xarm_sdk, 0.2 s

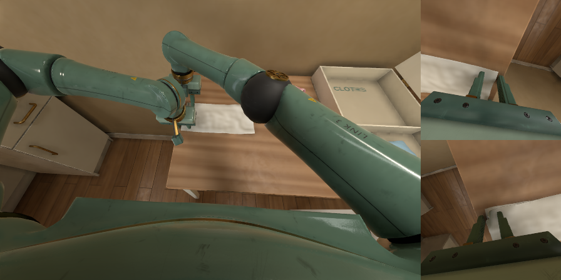R 544 116 15, -9 1 -100, 0 -100 -1, 28. L 444 119 15, 26 -1 -97, 0 100 -1, 30. Base. Head 3 64. Camera 167 4 460, 44 3 -90, 6 -100 0
right.set_servo_cartesian([543.8, 116.1, 14.6, -179.4, 5.0, -0.2])
right.set_gripper_position(219)
left.set_servo_cartesian([443.7, 119.0, 15.1, -179.5, 14.8, 180.0])
left.set_gripper_position(228)
base.move(0.0, 0.0, 0.0)
head.move(3.3, 63.6)

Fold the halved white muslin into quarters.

right.set_servo_cartesian([544.3, 114.3, 11.1, -179.3, 5.1, -0.2])
right.set_gripper_position(174)
left.set_servo_cartesian([443.3, 117.3, 10.6, -180.0, 14.3, 179.8])
left.set_gripper_position(174)
base.move(0.0, 0.2, 0.0)
